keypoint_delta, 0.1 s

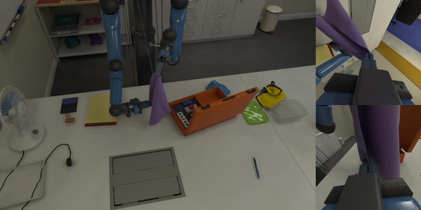R -51 1001 930, 89 18 41, 42 0 -91, 8. L -6 753 916, -30 59 -75, 14 -75 -65, 2. Base. Camera 1182, 0 74 67, 100 0 0

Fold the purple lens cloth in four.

R500500500498500504502500496 L500500500499503503501496497
